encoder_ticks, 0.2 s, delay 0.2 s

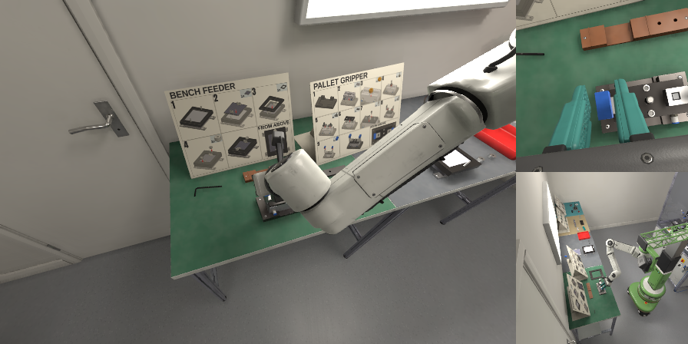R joints 46 100 -131 137 25 -68 -60, 797 30 148, 60 -5 -80, -9 -100 0, 27. Torso joints 513. Base. Head -22 50. Camera 513 167 570, 59 -23 -77, -37 -93 0
2576,3190,554,3608,2333,1274,1360,27,513,0,0,2048,1802,2622

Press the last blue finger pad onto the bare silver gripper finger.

2576,3190,554,3608,2333,1274,1360,27,513,2,-13,2048,1801,2621
